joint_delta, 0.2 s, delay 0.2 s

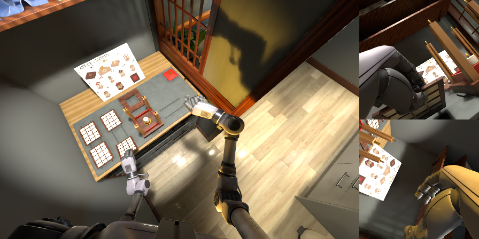R joints 8 -3 100 -110 63 36, 540 -21 423, 91 36 -22, -34 93 11, 50, tips 15 14 124, 23 79 125, 5 79 125, -11 40 66, -27 38 60. L joints -31 -2 79 32 52 -24, 275 338 95, 75 36 -56, -50 -25 -83, 0, tips 15 -39 123, 21 -55 125, 5 -54 124, -11 -40 63, -27 -38 56. Torso joints 712. Base. Camera 215 7 949, 36 5 -93, 13 -99 0

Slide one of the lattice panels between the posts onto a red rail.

R500500501499500500500t500500500i500500500m500499500r500500499l500500499 L497507567448591643499t503477489i499516493m500514492r500500496l500500498 B500500500
